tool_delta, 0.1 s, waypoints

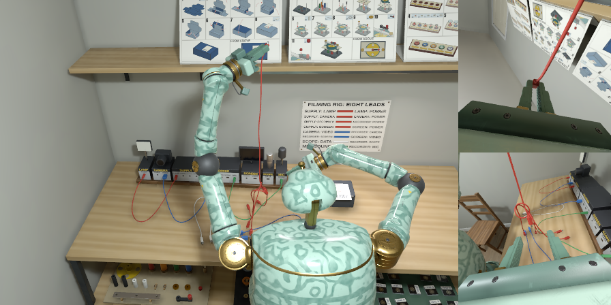R 210 1006 1265, -87 50 -5, -6 -1 100, 50. L 94 454 1263, 77 -28 57, -57 11 82, 11. Base. Camera 1262, -3 57 82, 100 4 0

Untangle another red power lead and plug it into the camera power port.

R501498505501500501500 L501500500500501500489 B500500500
